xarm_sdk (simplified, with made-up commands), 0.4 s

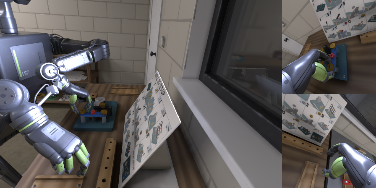R 504 -341 123, -1 0 -100, 100 0 -1, 50, tips 15 14 124, 24 79 125, 6 79 125, -10 41 66, -21 39 59. L 349 -36 86, 0 -1 -100, -70 -71 0, 25, tips 15 -27 124, 24 -67 126, 6 -68 125, -10 -41 66, -21 -39 60. Base. Camera 730 -585 478, -17 89 -43, 98 21 6
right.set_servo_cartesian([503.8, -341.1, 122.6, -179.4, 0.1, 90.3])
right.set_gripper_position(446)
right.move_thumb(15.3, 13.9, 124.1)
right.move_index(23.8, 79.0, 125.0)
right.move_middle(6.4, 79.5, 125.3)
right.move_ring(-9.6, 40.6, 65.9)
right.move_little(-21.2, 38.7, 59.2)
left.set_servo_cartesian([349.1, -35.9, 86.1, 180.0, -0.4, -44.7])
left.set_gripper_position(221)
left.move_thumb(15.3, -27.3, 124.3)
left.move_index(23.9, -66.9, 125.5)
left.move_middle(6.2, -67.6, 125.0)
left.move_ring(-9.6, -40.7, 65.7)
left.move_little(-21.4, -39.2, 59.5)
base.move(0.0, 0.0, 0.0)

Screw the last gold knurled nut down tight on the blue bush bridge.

right.set_servo_cartesian([503.5, -341.5, 122.5, -179.4, 0.1, 90.3])
right.move_thumb(15.3, 13.4, 124.3)
right.move_index(23.8, 79.1, 125.0)
right.move_middle(6.4, 79.8, 125.3)
right.move_ring(-9.7, 40.4, 65.4)
right.move_little(-20.7, 38.8, 58.5)
left.set_servo_cartesian([349.2, -36.2, 85.9, 180.0, -0.3, -54.1])
left.set_gripper_position(54)
left.move_thumb(18.5, -62.7, 108.8)
left.move_index(20.8, -46.3, 118.6)
left.move_middle(5.4, -47.9, 116.9)
left.move_ring(-9.6, -40.7, 60.9)
left.move_little(-20.3, -40.2, 54.8)
